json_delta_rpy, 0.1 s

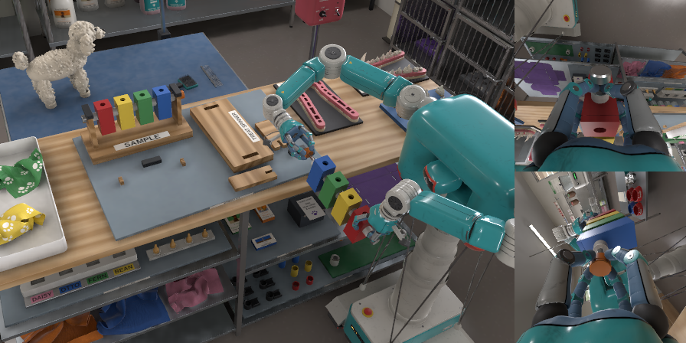R 449 -273 179, -8 98 -16, -89 -14 -43, 23, tips 0 -18 122, 18 0 123, 0 19 122, -19 0 123. L 425 52 132, 3 -29 -96, 65 73 -21, 36, tips 0 9 121, 10 0 122, 0 -40 123, -39 0 122. Base. Camera 1200 731 1256, -36 -63 -69, -89 45 6

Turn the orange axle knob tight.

{"right": {"position": {"x": -0.5, "y": 0.0, "z": -0.1}, "rotation": {"roll": -1.0, "pitch": 12.0, "yaw": -2.1}, "grip": 0.07}, "left": {"grip": 0.17}}
